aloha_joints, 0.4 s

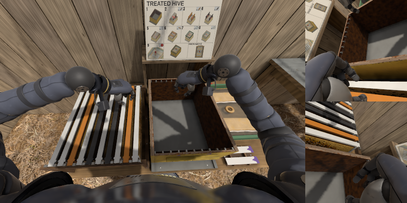R joints 40 41 -30 122 66 -86 -7, 473 -143 392, 9 -3 -100, 51 86 2, 15, tips 15 26 124, 15 68 125, 6 43 75, -10 40 67, -22 39 60. L joints 66 58 -67 133 66 -65 17, 425 121 390, 9 3 -100, -57 82 -2, 15, tips 15 -25 125, 15 -68 126, 6 -43 75, -10 -40 66, -22 -39 60. Torso joints 670. Base. Head 0 54. Camera 123 0 804, 58 0 -81, 0 -100 0
[1.148, 1.005, -1.169, 2.324, 1.152, -1.133, 0.302, 0.16, 0.015, -0.025, 0.125, 0.015, -0.068, 0.126, 0.006, -0.043, 0.075, -0.010, -0.040, 0.066, -0.022, -0.039, 0.060, 0.701, 0.717, -0.528, 2.126, 1.147, -1.499, -0.128, 0.16, 0.015, 0.026, 0.124, 0.015, 0.068, 0.125, 0.006, 0.043, 0.075, -0.010, 0.040, 0.067, -0.022, 0.039, 0.060, 0.670, 0.000, 0.000, 0.000, 0.001, 0.948]

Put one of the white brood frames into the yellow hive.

[1.091, 1.007, -1.234, 2.339, 1.174, -1.039, 0.078, 0.16, 0.015, -0.025, 0.125, 0.015, -0.068, 0.126, 0.006, -0.043, 0.074, -0.010, -0.040, 0.066, -0.021, -0.039, 0.060, 0.777, 0.486, -0.732, 1.968, 1.070, -1.451, -0.287, 0.16, 0.014, 0.026, 0.124, 0.015, 0.068, 0.125, 0.006, 0.044, 0.074, -0.010, 0.040, 0.067, -0.021, 0.038, 0.059, 0.670, 0.000, 0.000, 0.000, 0.001, 0.948]
